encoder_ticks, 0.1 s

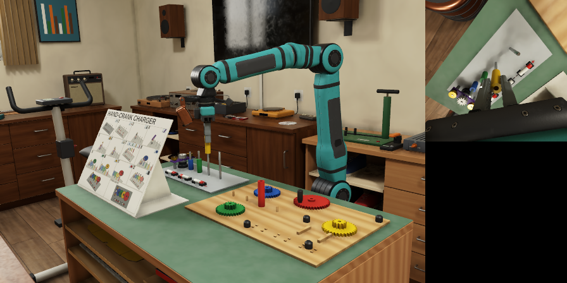R joints 10 0 98 0 80 20, 655 -101 148, 1 0 -100, 50 87 0, 18. Camera 1467 1043 446, -58 -79 -22, -80 60 -4
2158,2053,3169,2047,2963,2281,18

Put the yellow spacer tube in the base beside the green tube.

2158,2057,3206,2048,2922,2281,0
